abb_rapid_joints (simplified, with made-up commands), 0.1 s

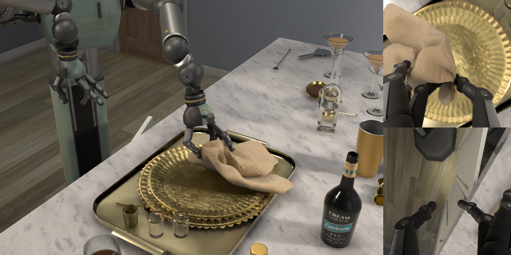R joints 123 32 -112 127 -71 20 127, 418 -133 172, 0 -1 -100, 58 82 -1, 42, tips 0 -31 145, 23 103 129, 0 29 147, -23 99 132. L joints 99 0 -130 34 -58 24 -143, 800 146 109, 32 3 -95, -11 -99 -7, 0, tips 0 17 144, 23 -78 145, 0 0 143, -23 -78 145. Torso joints 806. Camera 1801 -417 861, -77 40 -50, 46 89 0
T_ROB_R: MoveAbsJ [122.8,32.2,-112.4,126.7,-71.0,19.5,127.4], v10, fine, tool0;
T_ROB_R: g_MoveTo 41.9;
T_ROB_R: Set_thumb [0.0,-30.5,145.1];
T_ROB_R: Set_index [23.0,102.8,129.0];
T_ROB_R: Set_middle [0.0,29.1,146.6];
T_ROB_R: Set_ring [-23.0,99.1,132.3];
T_ROB_L: MoveAbsJ [99.0,0.4,-129.6,34.0,-58.3,23.9,-143.0], v10, fine, tool0;
T_ROB_L: g_MoveTo 0.0;
T_ROB_L: Set_thumb [0.0,17.4,144.0];
T_ROB_L: Set_index [23.0,-77.8,145.0];
T_ROB_L: Set_middle [0.0,0.4,142.6];
T_ROB_L: Set_ring [-23.0,-77.6,145.0];
Set_torso [806.1];

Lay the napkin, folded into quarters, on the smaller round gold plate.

T_ROB_R: g_MoveTo 42.0;
T_ROB_R: Set_thumb [0.0,-30.5,145.0];
T_ROB_R: Set_index [23.0,102.5,129.1];
T_ROB_R: Set_middle [0.0,29.5,146.8];
T_ROB_R: Set_ring [-23.0,103.1,128.4];
T_ROB_L: MoveAbsJ [96.0,-3.5,-130.4,31.0,-57.2,23.6,-140.8], v300, fine, tool0;
T_ROB_L: Set_thumb [0.0,-2.6,134.9];
T_ROB_L: Set_index [23.0,-77.5,145.1];
T_ROB_L: Set_middle [0.0,23.2,128.4];
T_ROB_L: Set_ring [-23.0,-77.7,144.9];
